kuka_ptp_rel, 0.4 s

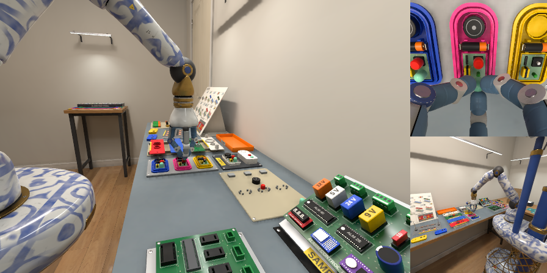R joints -49 30 -26 107 17 46 44, 450 214 57, 1 0 -100, 87 -49 1, 6, tips 0 -12 146, 9 5 146, -10 6 146. Torso joints 520. Base. Camera 378 -347 265, 23 94 -26, 97 -24 2

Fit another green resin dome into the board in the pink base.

PTP_REL {A1 0.62, A2 1.46, A3 0.81, A4 0.68, A5 0.93, A6 -2.10, A7 -0.73}
GRIP(4.5)
SET_thumb({thumb_x 0.0, thumb_y -2.6, thumb_z 1.2})
SET_index({index_x 5.3, index_y 1.8, index_z 2.5})
SET_middle({middle_x -4.2, middle_y 2.0, middle_z 1.9})
